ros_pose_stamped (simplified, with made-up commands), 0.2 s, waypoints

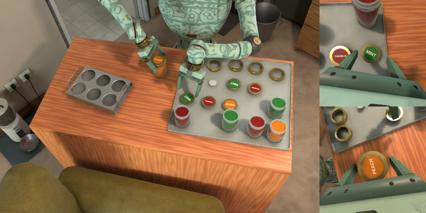R 494 -99 84, 8 50 -86, 99 -15 1, 94. L 626 68 64, 40 -14 -91, -31 -95 0, 83. Base. Camera 1493 249 1297, -51 -20 -84, -23 97 -9
right_pose: {position: {x: 0.4939, y: -0.0995, z: 0.0838}, orientation: {x: -0.729, y: -0.632, z: -0.202, w: 0.168}}
right_gripper: {position: 0.0935}
left_pose: {position: {x: 0.6256, y: 0.0684, z: 0.0636}, orientation: {x: 0.964, y: -0.155, z: 0.211, w: 0.036}}
left_gripper: {position: 0.0829}
base: {forward: 0.0000, left: 0.0000, turn_left: 0.000}

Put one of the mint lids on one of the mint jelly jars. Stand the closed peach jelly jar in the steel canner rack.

right_pose: {position: {x: 0.4940, y: -0.0995, z: 0.0837}, orientation: {x: -0.729, y: -0.632, z: -0.202, w: 0.168}}
left_pose: {position: {x: 0.6272, y: 0.0692, z: 0.0588}, orientation: {x: 0.964, y: -0.155, z: 0.211, w: 0.036}}
base: {forward: -0.0001, left: 0.0000, turn_left: 0.000}
